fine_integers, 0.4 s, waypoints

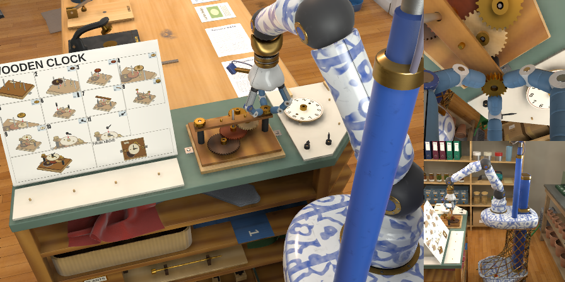R 493 82 995, 0 -1 -100, 36 -93 1, 24, tips 0 -20 131, 17 10 132, -17 11 132. Base. Camera -460 483 1788, 73 -19 -65, -29 -95 -5
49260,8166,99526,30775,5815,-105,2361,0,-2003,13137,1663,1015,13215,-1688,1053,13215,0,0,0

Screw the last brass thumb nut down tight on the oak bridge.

49090,8290,99497,29943,-9163,-62,862,0,-1412,12812,644,414,12584,-717,395,12568,-4,8,3
